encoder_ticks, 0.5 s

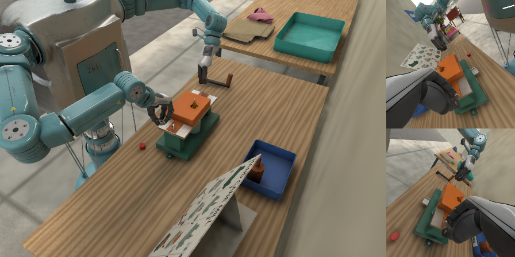R joints 78 40 -74 114 80 -62 -3, 431 -57 175, 0 -1 -100, 27 96 0, 8, tips 15 34 124, 22 56 125, 4 59 125. L joints 88 68 -86 109 109 -58 -42, 440 246 174, -1 1 -100, -24 97 1, 9, tips 15 -34 125, 21 -56 125, 4 -58 125. Torso joints 308. Base. Camera 861 -609 797, -35 63 -69, 87 49 1
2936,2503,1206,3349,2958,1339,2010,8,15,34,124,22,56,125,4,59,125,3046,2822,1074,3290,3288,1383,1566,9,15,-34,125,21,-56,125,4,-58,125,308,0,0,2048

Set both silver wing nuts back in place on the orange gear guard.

2932,2410,1194,3240,2944,1350,1977,0,16,46,120,20,48,122,4,52,122,3031,2744,1069,3269,3235,1422,1636,0,16,-46,120,21,-49,122,4,-54,123,308,0,0,2048
